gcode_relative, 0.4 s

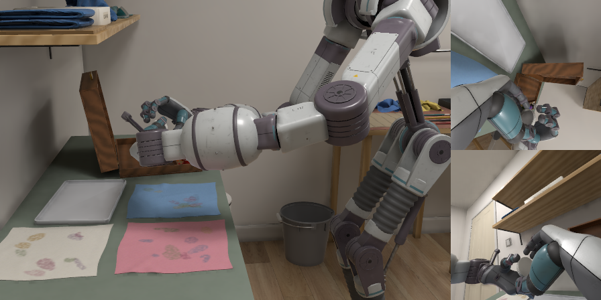R 746 165 201, 32 91 -26, 68 -3 74, 58, tips 22 19 153, 30 97 155, 6 98 155. L 761 185 192, -33 -91 25, -51 39 76, 40, tips 22 -24 154, 30 -84 155, 6 -84 155. Base. Camera 712 1601 553, -10 -95 -29, -99 11 0

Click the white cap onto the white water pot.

T1 G91 G1 X-0.3 Y1.0 Z-1.4 A0.0 B0.0 C0.0 S51.7
T1 M100 (thumb) -0.1 4.4 0.0
T1 M100 (index) 0.0 -4.9 0.0
T1 M100 (middle) 0.0 -5.0 0.0
T2 G91 G1 X0.0 Y0.0 Z0.0 A0.0 B0.0 C0.0 S25.5
